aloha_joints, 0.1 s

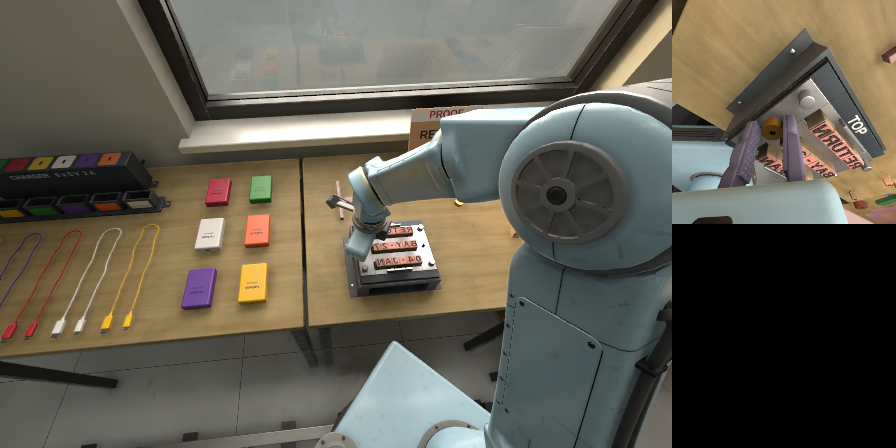R joints -50 27 10 116 -19 44 130, 291 378 84, 0 1 -100, 97 25 0, 27. Torso joints 501. Base. Camera -4 229 627, 45 35 -82, 62 -78 0
[-0.878, 0.464, 0.182, 2.028, -0.330, 0.760, 2.266, 0.38, 0.501, 0.000, 0.000, 0.000]

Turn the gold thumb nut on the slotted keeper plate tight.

[-0.797, 0.479, 0.304, 2.019, -0.420, 0.776, 1.865, 0.38, 0.501, 0.000, 0.000, 0.000]
